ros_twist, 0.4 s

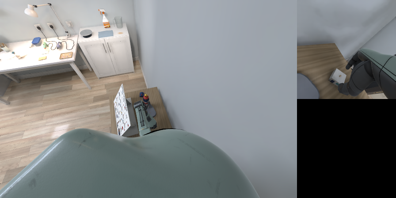R 373 210 825, 0 0 -100, -20 -98 0, 35, tips 19 19 149, 20 93 150, 8 53 90, -13 48 80. Base. Head 35 58. Camera 87 40 1803, 44 30 -85, 57 -82 0

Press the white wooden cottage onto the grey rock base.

twist: {linear: {x: 0.010, y: -0.003, z: -0.044}, angular: {x: 0.00, y: 0.00, z: 0.00}}
gripper: {position: 0.022}
thumb: {thumb_x: 0.002, thumb_y: 0.031, thumb_z: -0.003}
index: {index_x: 0.003, index_y: -0.026, index_z: -0.003}
middle: {middle_x: 0.000, middle_y: 0.000, middle_z: -0.008}
ring: {ring_x: 0.000, ring_y: 0.000, ring_z: -0.007}
cmd_vel: {linear: {x: 0.000, y: 0.000}, angular: {z: 0.000}}
head: {pan: 0.00, tilt: 0.00}
